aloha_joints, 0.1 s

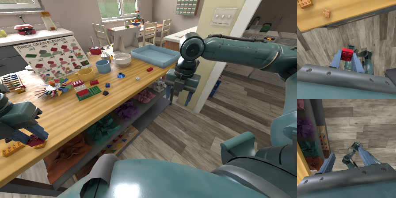R joints 105 64 -93 125 101 -95 110, 359 -249 998, -1 0 -100, -76 -65 0, 73. L joints 122 62 -112 126 104 -87 62, 358 247 1000, 1 1 -100, 3 -100 -1, 30. Torso joints 366. Base. Head -20 44. Camera 107 -29 1298, 68 -25 -69, -34 -94 0
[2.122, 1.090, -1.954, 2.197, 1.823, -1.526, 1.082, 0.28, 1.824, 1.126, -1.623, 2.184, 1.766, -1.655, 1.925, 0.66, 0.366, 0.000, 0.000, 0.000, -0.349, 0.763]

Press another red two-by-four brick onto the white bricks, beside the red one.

[2.121, 1.090, -1.954, 2.197, 1.823, -1.527, 1.081, 0.00, 1.825, 1.126, -1.623, 2.185, 1.765, -1.654, 1.926, 0.66, 0.366, 0.036, -0.023, 0.080, -0.349, 0.763]
